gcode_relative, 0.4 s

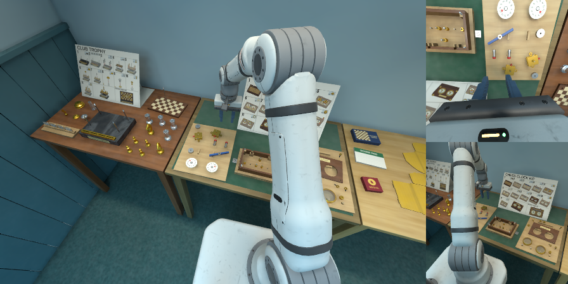R 593 231 165, 0 0 -100, -7 100 0, 38. Base. Camera -3 166 764, 60 13 -79, 21 -98 0

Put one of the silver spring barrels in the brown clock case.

G91 G1 X25.9 Y82.4 Z-32.5 A0.1 B0.0 C0.8 S38.0
